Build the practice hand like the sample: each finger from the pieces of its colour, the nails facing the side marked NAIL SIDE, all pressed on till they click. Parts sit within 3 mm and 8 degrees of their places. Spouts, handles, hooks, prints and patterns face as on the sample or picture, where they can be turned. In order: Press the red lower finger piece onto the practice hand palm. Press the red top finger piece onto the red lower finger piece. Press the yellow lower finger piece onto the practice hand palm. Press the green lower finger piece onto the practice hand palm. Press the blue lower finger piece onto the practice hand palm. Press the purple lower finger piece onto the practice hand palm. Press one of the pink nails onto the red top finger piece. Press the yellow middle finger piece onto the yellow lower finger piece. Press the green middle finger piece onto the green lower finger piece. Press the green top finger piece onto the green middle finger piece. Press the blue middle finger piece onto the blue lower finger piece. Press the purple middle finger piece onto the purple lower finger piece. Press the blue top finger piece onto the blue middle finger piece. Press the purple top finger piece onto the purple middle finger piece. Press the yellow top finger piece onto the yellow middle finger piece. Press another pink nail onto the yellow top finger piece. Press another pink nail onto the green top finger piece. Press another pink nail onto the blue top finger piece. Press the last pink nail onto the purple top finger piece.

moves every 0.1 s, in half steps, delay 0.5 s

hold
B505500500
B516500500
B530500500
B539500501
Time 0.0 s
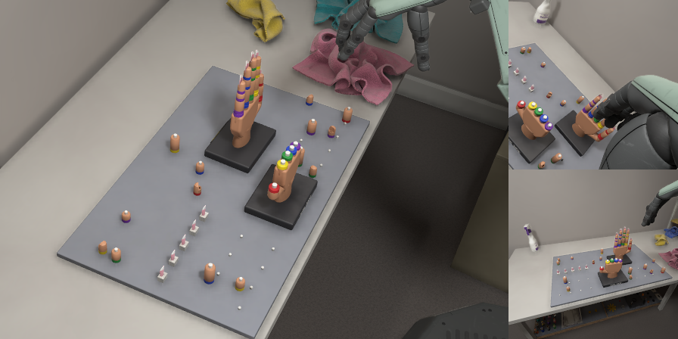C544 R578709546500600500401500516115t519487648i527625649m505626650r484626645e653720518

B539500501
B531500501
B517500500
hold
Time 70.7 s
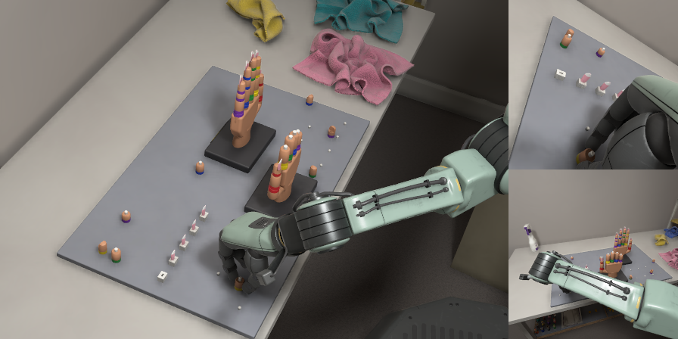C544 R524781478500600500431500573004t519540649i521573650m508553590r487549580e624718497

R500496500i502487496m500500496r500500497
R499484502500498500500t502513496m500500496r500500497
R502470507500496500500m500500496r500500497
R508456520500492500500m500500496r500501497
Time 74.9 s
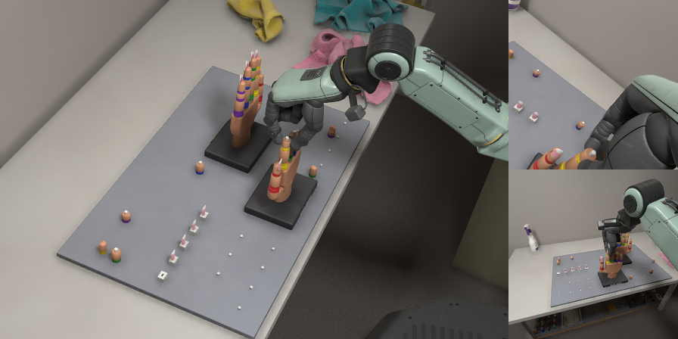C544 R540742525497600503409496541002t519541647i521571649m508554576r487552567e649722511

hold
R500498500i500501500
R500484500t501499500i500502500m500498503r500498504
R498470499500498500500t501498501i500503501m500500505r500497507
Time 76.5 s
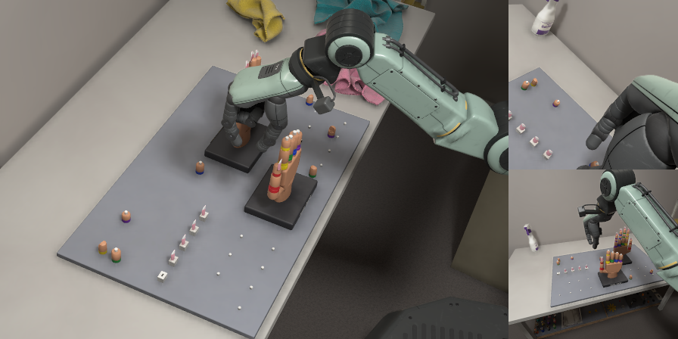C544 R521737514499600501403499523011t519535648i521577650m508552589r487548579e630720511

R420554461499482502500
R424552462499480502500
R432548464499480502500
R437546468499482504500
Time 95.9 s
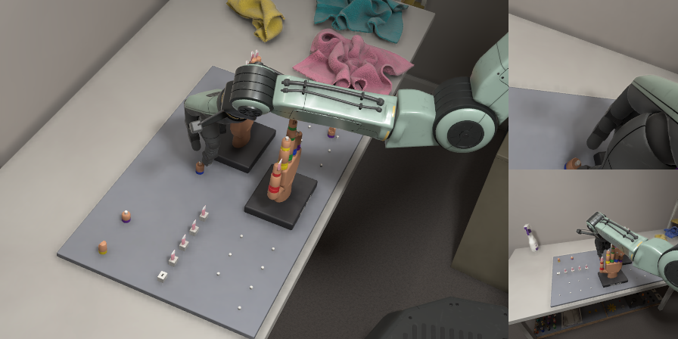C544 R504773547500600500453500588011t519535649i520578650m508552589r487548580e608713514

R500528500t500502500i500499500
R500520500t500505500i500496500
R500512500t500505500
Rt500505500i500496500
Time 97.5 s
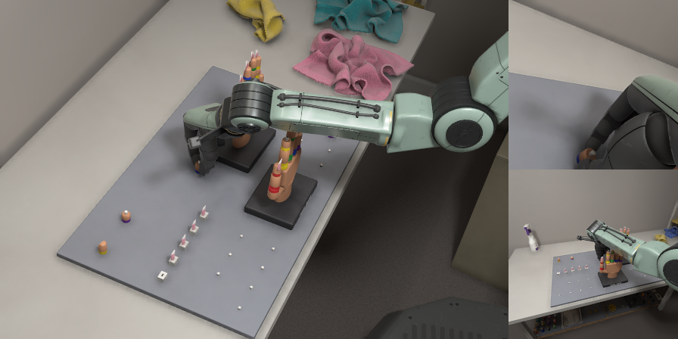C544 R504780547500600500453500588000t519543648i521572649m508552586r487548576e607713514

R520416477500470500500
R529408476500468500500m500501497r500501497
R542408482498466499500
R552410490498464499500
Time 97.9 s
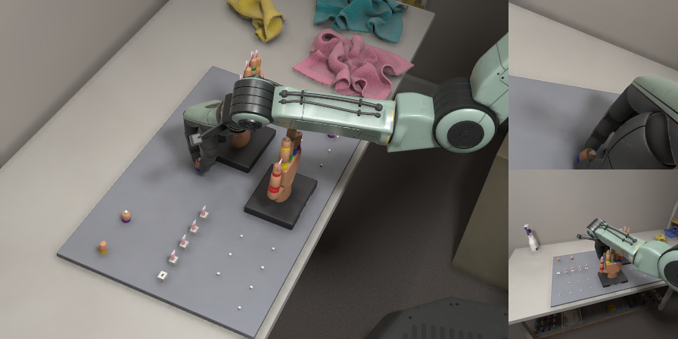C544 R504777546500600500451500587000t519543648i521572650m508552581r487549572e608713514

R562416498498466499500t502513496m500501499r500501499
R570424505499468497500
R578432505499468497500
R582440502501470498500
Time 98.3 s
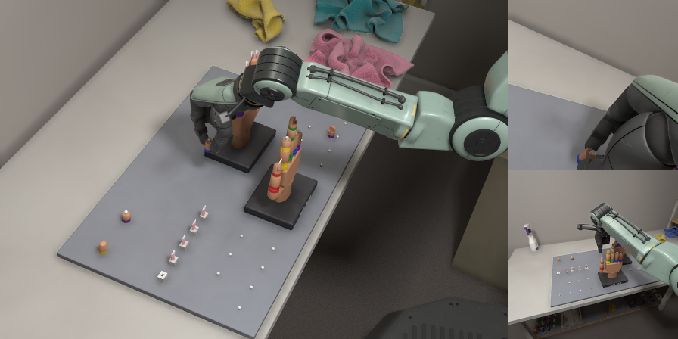C544 R509759542500600501434499575000t519543648i521572650m508552577r487550569e617716514

R578460493501478498500
R572480480499488497500
R556504470
R538524468
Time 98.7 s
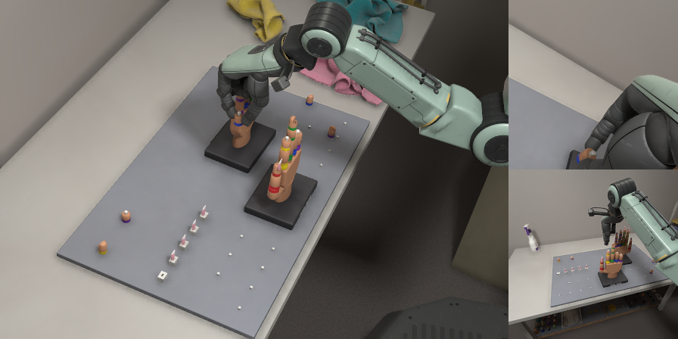C544 R522741541499600500417499556001t519543648i521572650m508554576r487551567e627719514

R520532479
R507530492
R502518501498498499500
hold
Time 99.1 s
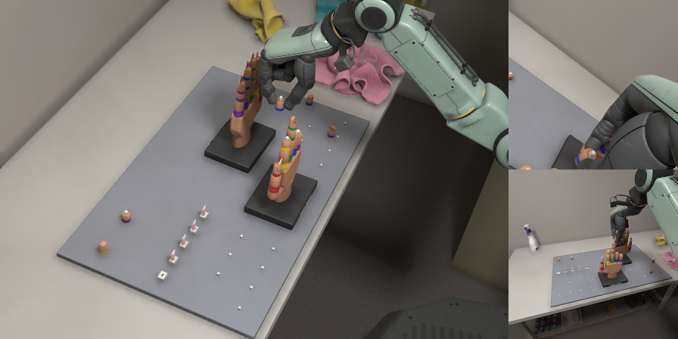C544 R539731539499600501409499542001t519543648i521572650m508554576r487551567e638722513

R500500500500500500500
hold
hold
R502504501501500503500
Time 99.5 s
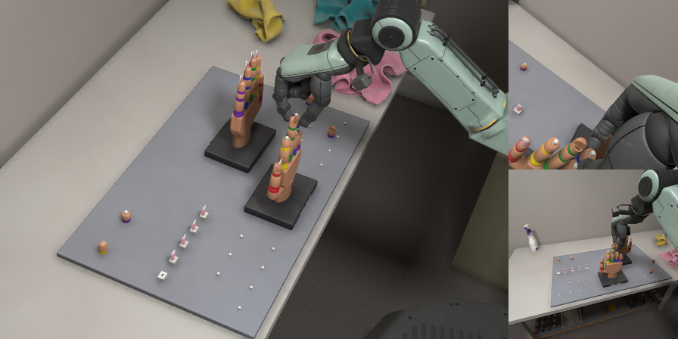C544 R544737534500600500409500541001t519543648i521572650m508554576r487551567e647722511

R504506499503500505500
R504508499
R502508501501500503500
R500510500
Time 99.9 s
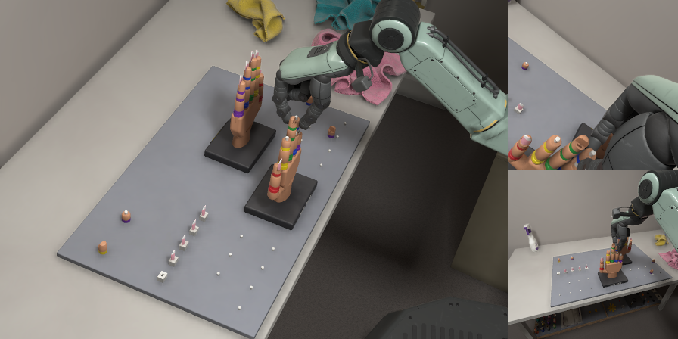C544 R544738534500600500409500541001t519543648i521572650m508554576r487551567e647722511

R500512500
R500516500
R500518500
R500520500
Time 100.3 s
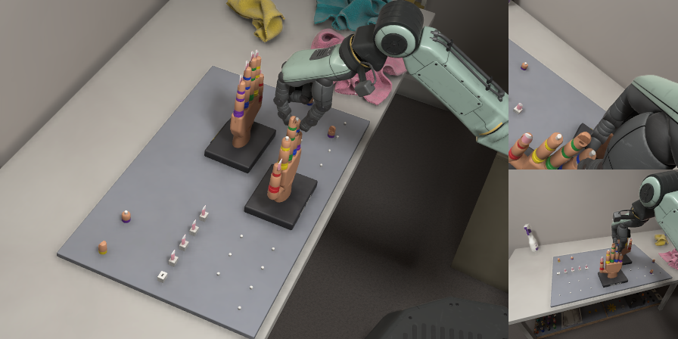C544 R545739534498600501409498541001t519543648i521572650m508554576r487551567e650722511

R500524500
R500524500
hold
hold
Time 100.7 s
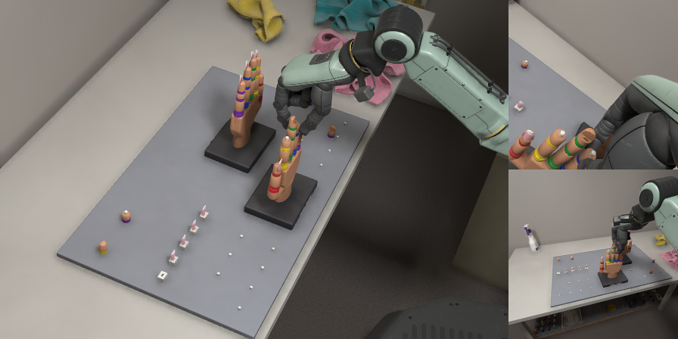C544 R545741534497600501409497541001t519543648i521572650m508554576r487551567e652722510

R500512500t501507498i501493498
R500504500t500500501i500499500
R500504500t500499500i500501500
hold
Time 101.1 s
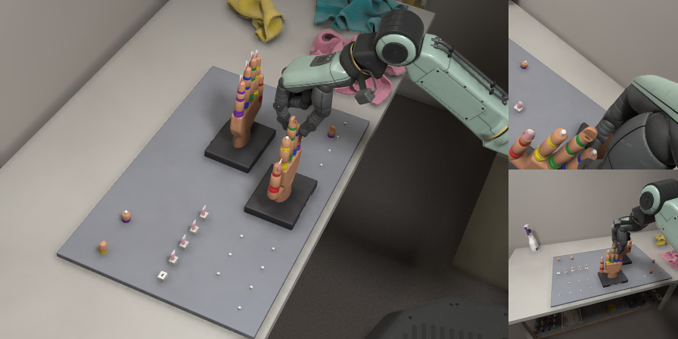C544 R545742534496600502409496541001t519543648i521572649m508554576r487551567e652722510

Rt500500499i500501500
Rt500499500i500501500
Rt500497500i499502500
Rt500497500
R500498500
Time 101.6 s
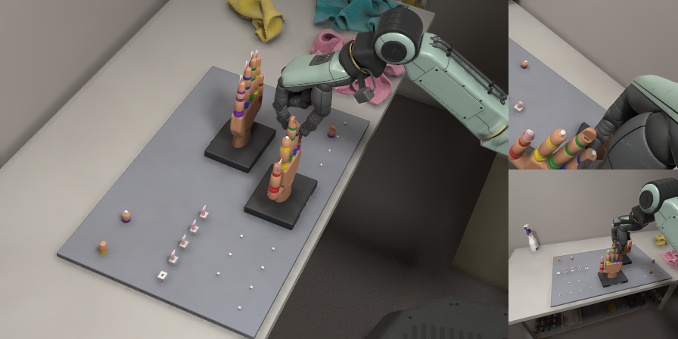C544 R545741534497600501409497541003t519541649i521573650m508554576r487551567e652722510

R500484500t501497500i500501500m500500502r500498505
R498466499t501497500i500501500m500499508r500499506
R496448501i500502500m500499506r500499508
R496436501t500498501m499499509r500499507
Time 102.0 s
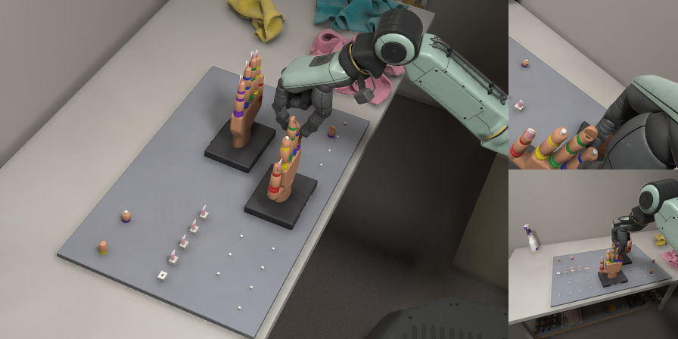C544 R545742534497600501409497541005t519540648i521575650m508554576r487551567e652722510

R486438497m499500506r500499506
R471454492m500500506
R447476488499500497500
R425494483
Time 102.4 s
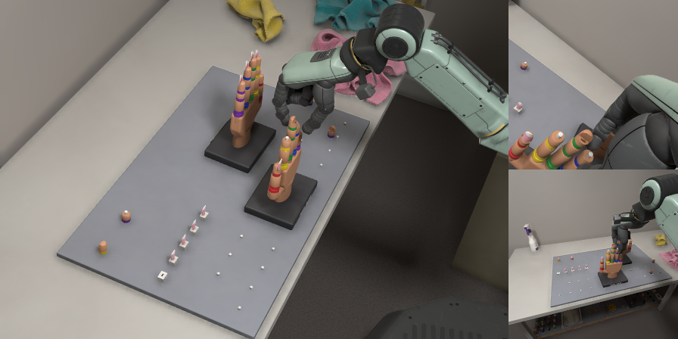C544 R545738534497600501409497541009t519536648i521576650m509553579r487550571e650722511

R412516481
R406532477500500500500
R407544475500500500500
R412552474500500500500
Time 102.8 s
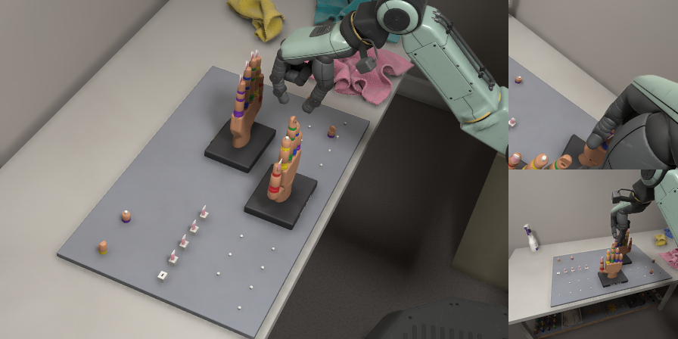C544 R541726534497600501409497541012t519534649i521578650m508552588r487549579e640722512

R416558474
R418562474
R420564473
R422566474499500502500
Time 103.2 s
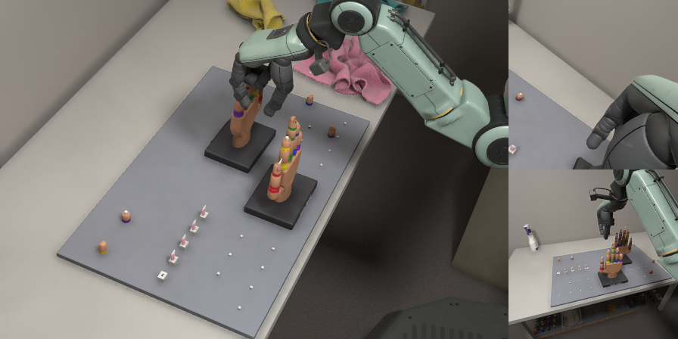C544 R523729530499600501409499541012t519534649i521578650m508552589r487549579e625719513

R423568472
R425570473
R432568475
R439562475
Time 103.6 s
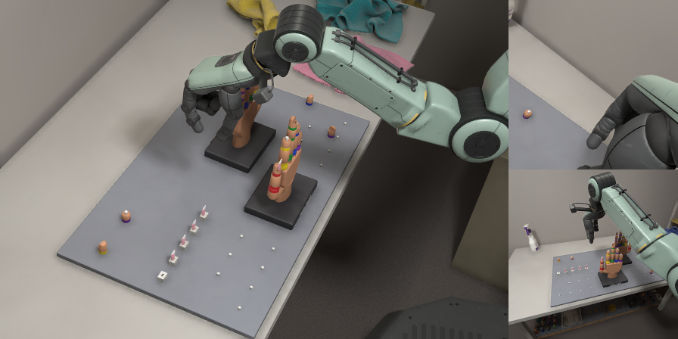C544 R504741524501600501409500541012t519534649i521578650m508552589r487549579e613715512

R446558478
R453556482499500502500
R465550486
R480540491
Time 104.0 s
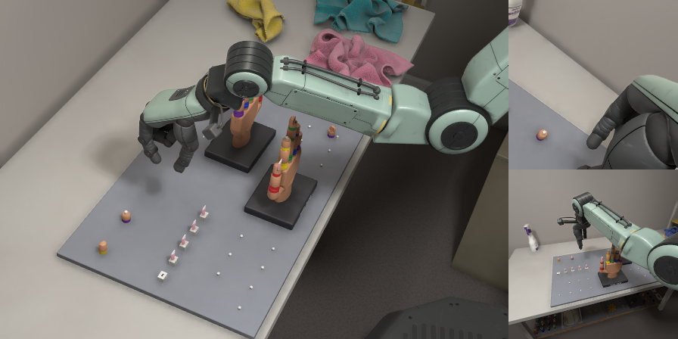C544 R487755518501600500409501541012t519534649i521578650m508552589r487549579e601710510

R492528497
hold
hold
hold
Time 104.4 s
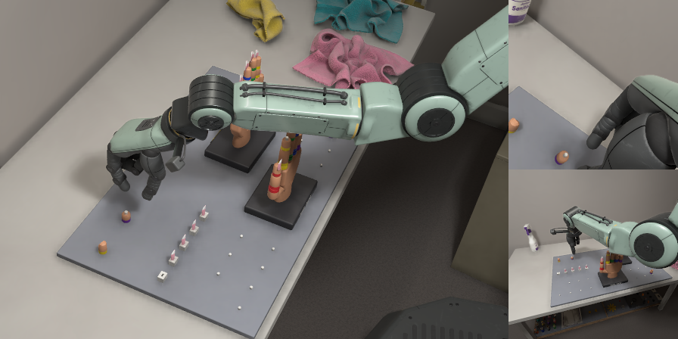C544 R475768514501600500409501541012t519534649i521578650m508552589r487549579e589702508

R500502500
hold
R500506500
R502518501
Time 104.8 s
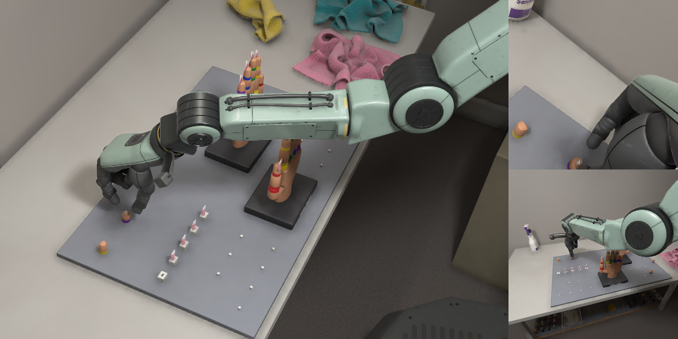C544 R472774512501600500409501541012t519534649i521578650m508552589r487549579e585699508

R502528501
R500530500
R500524500t501504500i500498501
R500516500t500506500i500497501
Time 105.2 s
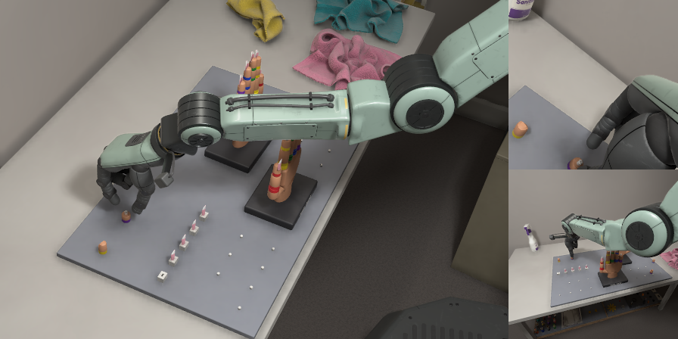C544 R472774512500600500409500541012t519534649i521578650m508552589r487549579e585699508

R500508500t500506500i500495500
Rt500505500i501493500
R502502501t500505500i501493500
Rt500503500i501495500
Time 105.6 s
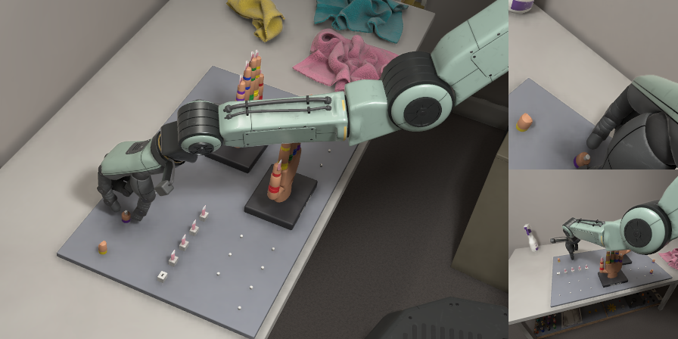C544 R472779512500600500409500541012t519534649i521578650m508552589r487549579e584697508

Rt501506498i501493497m500500499
Rt501511496i502488495m500500496r500500497
Rt502516494i503484494
Rm500500496r500500496
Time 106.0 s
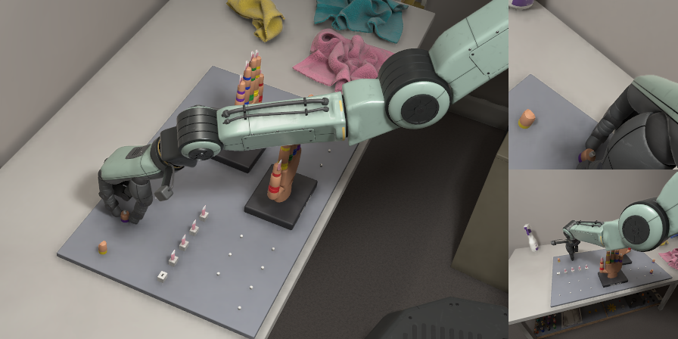C544 R472781512500600500409500541003t519541649i521574651m508552589r487549579e583696508

Rm500500496r500500497
R502496501m500500496r500500497
R504482501m500500496r500500497
R511466506
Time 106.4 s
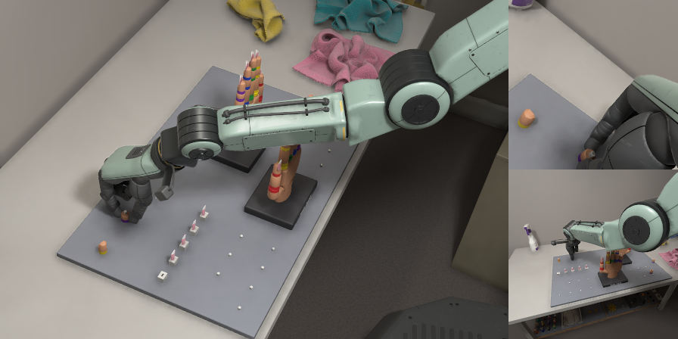C544 R472781512500600500409500541001t519542649i521572650m508553588r487549579e583697508

R523458512m500500496r500501497
R538456519
R545454524i501484495m500501497r500501497
R552454528
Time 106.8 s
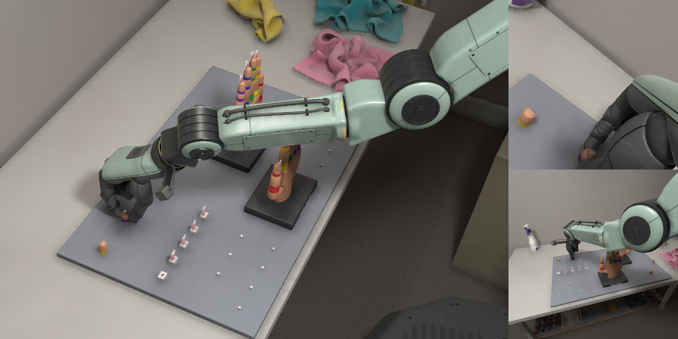C544 R472781513500600500409500541000t519543648i522572650m508553582r487549574e583697508

R556452529t503514496m500501498r500501498
R563448532
R570444536
R576442538
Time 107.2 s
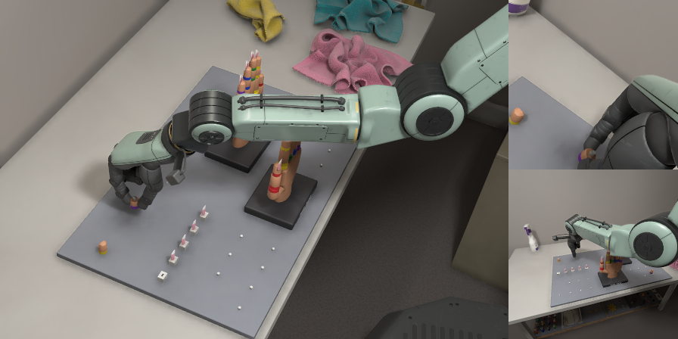C544 R477773515500600500409500541000t519543648i522572650m508553578r487550571e592704509

R578444539
R580446539
R580446538
R582446538
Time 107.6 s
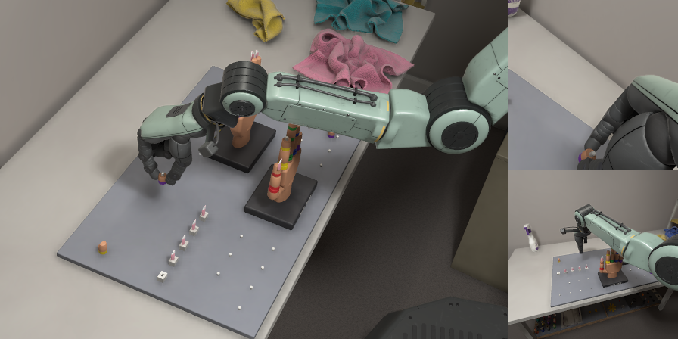C544 R490762521499600500409499541001t519542648i521571650m508554576r487551568e605712511

R583448536
R583450534
R585450529
R583456522
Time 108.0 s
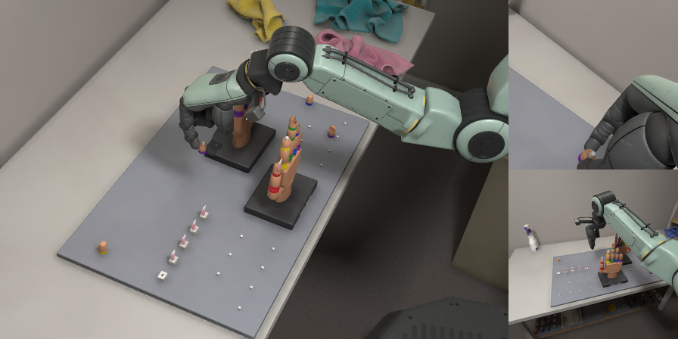C544 R507750529499600500409499541001t519542649i521571650m508554575r487551568e619717513

R578468514
R566488505
R549512498
R531538496
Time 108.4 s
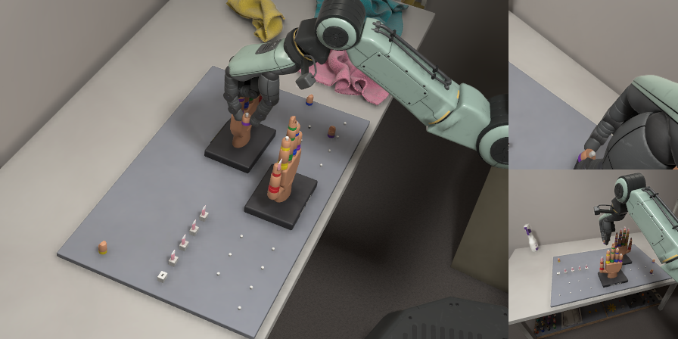C544 R525738537499600500409499541001t519542649i521571650m508554575r487551568e630720514

R518554498
R506548500
R502534501
R500516500
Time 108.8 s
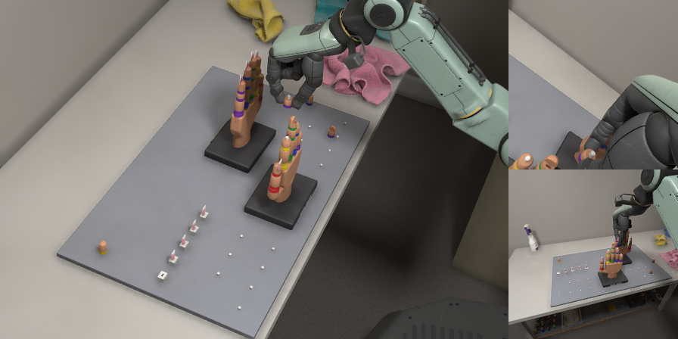C544 R542731540499600500409499541001t519542649i521571650m508554575r487551568e641722513

R500504500
hold
hold
R503506499501500503500
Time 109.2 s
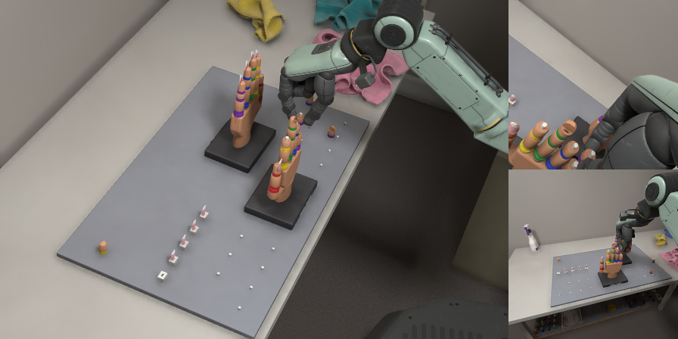C544 R547740539500600500409500541001t519542649i521571650m508554575r487551568e650722511

R503510497503500505500
R503512499
R500512500
R500516500
R500518500
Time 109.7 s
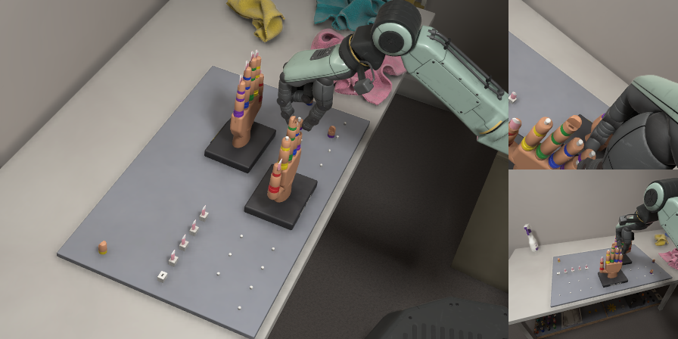C544 R547743540500600500409500541001t519542649i521571650m508554575r487551568e651722511

R500520500
R500526500
hold
hold
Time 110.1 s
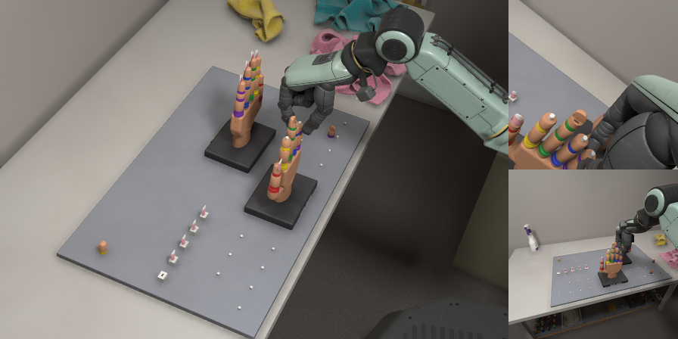C544 R547745539498600501409498541001t519542649i521571650m508554575r487551568e654722510

R500512500t502511496i502489496
R500504500t501504499i501496499
R500504500t500499500i500501500
hold
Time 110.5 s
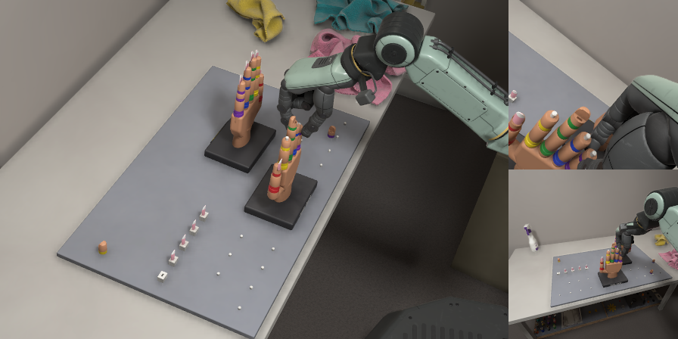C544 R547746539497600502409497541001t519542648i521571650m508554575r487551568e654722509

hold
Rt500499500i500501500
Rt500497500i499503500
Rt500494500i499506500m500498503r500499503
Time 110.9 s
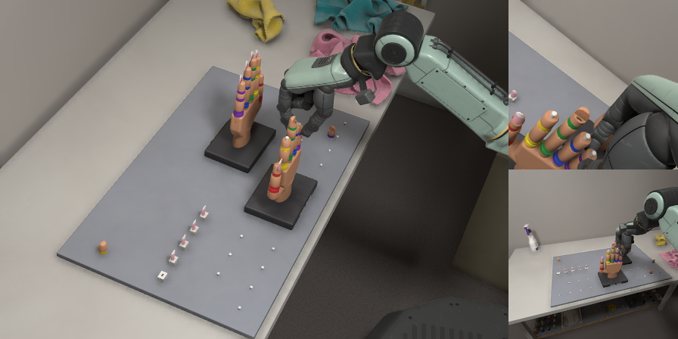C544 R547746539498600501409497541002t519542648i521571650m508554575r487551568e654722510

R500492500t501494500m500499505r500499506
R500474500t501497500i500502500m500499510r500497508
R499456502502494501500r500499507
R501442503502488501500m499500504r500499505
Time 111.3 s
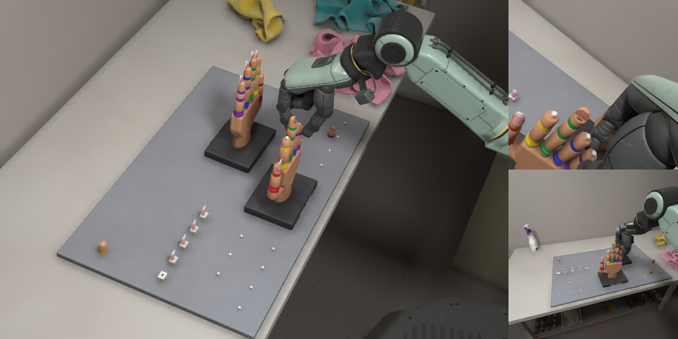C544 R547746539498600501409497541004t519541648i521573650m508554575r487551568e654722510

R501446509501480498500m499500503r500500503
R502466513501474498500
R503484522501470498500m500500503r500500501
R506492534503466499500m500501503
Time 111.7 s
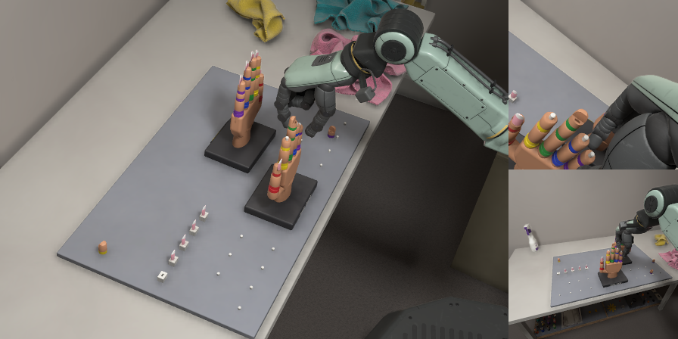C544 R547744539498600501409497541012t519535648i520579650m509552581r487549574e653722510

R507500547503464499500
R511510556503464499500
R514522566503464499500
R517532575503464499500
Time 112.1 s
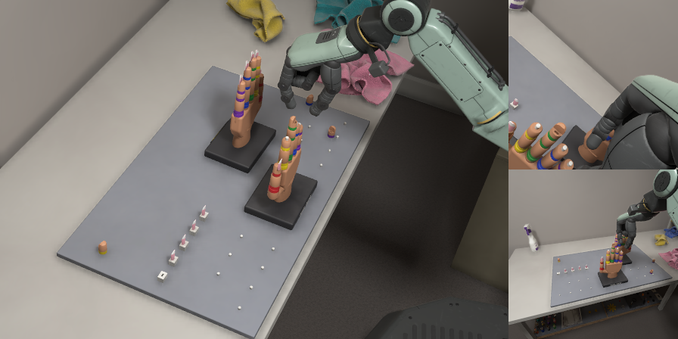C544 R547734541498600502404497527011t519535648i521578650m508552587r487548579e648722512

R519540582504464499500
R517548586504464499500
R517550586503464499500
R517550582502462501500
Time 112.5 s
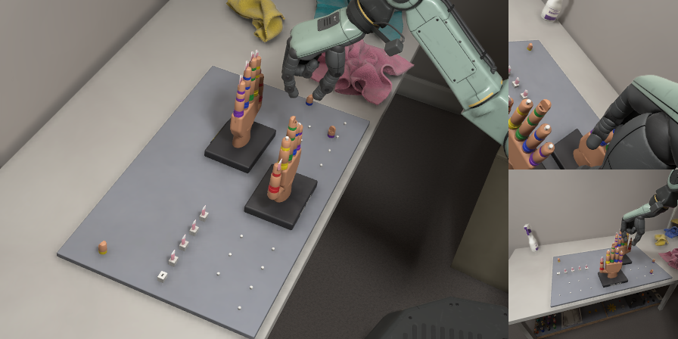C544 R549734551498600504400498501011t519535648i521578650m508553590r487548580e643722515

R516550577504462501500
R516548571504464499500
R514542564504464499500
R511536554504464501500
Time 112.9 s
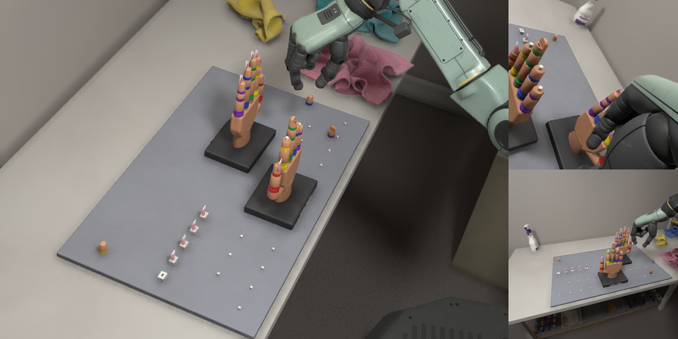C544 R553742568497600505404498473011t519535648i521578650m508553590r487548580e638721523

R510532546502464501500
R510530539502464501500
R507526534502464501500
R506522527502464501500
